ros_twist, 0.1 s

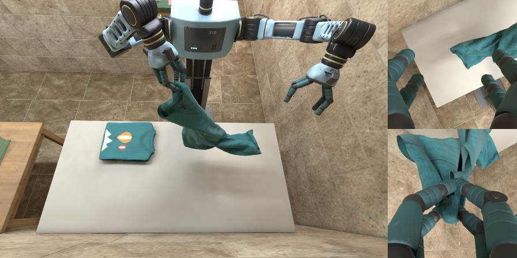R 521 -116 755, 36 37 -85, -73 68 -1, 0, tips 19 -1 130, 19 7 133, -19 4 132, -19 -14 132. L 559 317 712, 46 -23 -86, -45 -89 0, 92, tips 19 55 131, 19 -53 131, -19 -48 132, -19 48 132. Base. Camera 884 -81 1226, -40 4 -91, 1 100 3

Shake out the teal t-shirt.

right_twist: {linear: {x: 0.005, y: 0.048, z: 0.112}, angular: {x: 0.14, y: -0.14, z: -0.08}}
right_gripper: {position: 0.000}
right_thumb: {thumb_x: 0.000, thumb_y: 0.000, thumb_z: 0.000}
right_index: {index_x: 0.000, index_y: 0.000, index_z: 0.000}
right_middle: {middle_x: 0.000, middle_y: 0.000, middle_z: 0.000}
right_ring: {ring_x: 0.000, ring_y: 0.000, ring_z: 0.000}
left_twist: {linear: {x: -0.002, y: -0.010, z: -0.007}, angular: {x: 0.06, y: 0.12, z: -0.07}}
left_gripper: {position: 0.091}
left_thumb: {thumb_x: 0.000, thumb_y: -0.010, thumb_z: -0.001}
left_index: {index_x: 0.000, index_y: 0.000, index_z: 0.000}
left_middle: {middle_x: 0.000, middle_y: 0.000, middle_z: 0.000}
left_ring: {ring_x: 0.000, ring_y: 0.000, ring_z: 0.000}
cmd_vel: {linear: {x: 0.000, y: 0.000}, angular: {z: 0.00}}
